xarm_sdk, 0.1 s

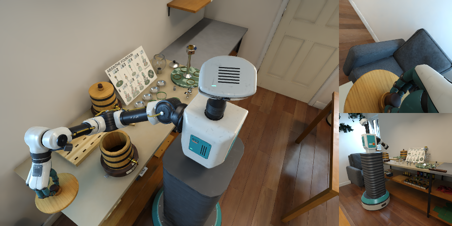R 490 -419 1086, 0 1 -100, 86 51 1, 19, tips 17 29 125, 20 64 125, 4 62 125, -10 40 66, -22 39 60. Base. Camera 489 107 1857, -57 -36 -74, -56 83 3
arm.set_servo_cartesian([490.0, -418.7, 1086.5, 179.7, -0.4, 121.0])
arm.set_gripper_position(171)
arm.move_thumb(16.8, 28.9, 124.5)
arm.move_index(20.4, 64.1, 124.8)
arm.move_middle(3.9, 62.5, 125.2)
arm.move_ring(-9.6, 40.4, 66.2)
arm.move_little(-21.5, 38.9, 59.9)
base.move(0.0, 0.0, 0.0)

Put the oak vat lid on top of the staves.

arm.set_servo_cartesian([487.8, -416.2, 1089.0, 179.8, 0.0, 121.0])
arm.set_gripper_position(41)
arm.move_thumb(18.2, 51.2, 116.8)
arm.move_index(19.8, 49.4, 119.5)
arm.move_middle(4.2, 55.1, 122.0)
arm.move_ring(-9.6, 40.7, 66.2)
arm.move_little(-20.5, 38.9, 59.9)
base.move(-10.6, 24.1, -4.6)
